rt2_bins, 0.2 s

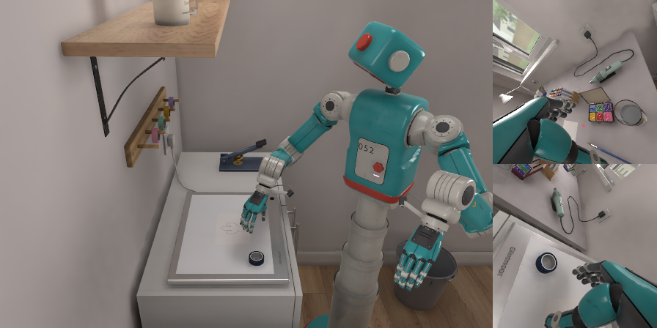R 361 -167 900, 0 0 -100, 99 13 0, 54, tips 10 0 83, 14 63 83, 3 64 82, -8 65 80, -18 65 70. L 413 251 1053, 0 0 -100, -100 0 0, 63, tips 10 8 81, 14 -69 82, 3 -70 83, -8 -70 80, -19 -69 68. Camera 982 387 1545, -63 -61 -48, -70 72 1

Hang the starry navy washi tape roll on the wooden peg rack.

0 151 147 118 129 127 134 18 128 128 128 128 128 128 128 128 128 128 128 128 128 128 128 128 128 128 128 128 128 0 128 128 128 128 128 128 128 128 128 128 128 128 128 128 128
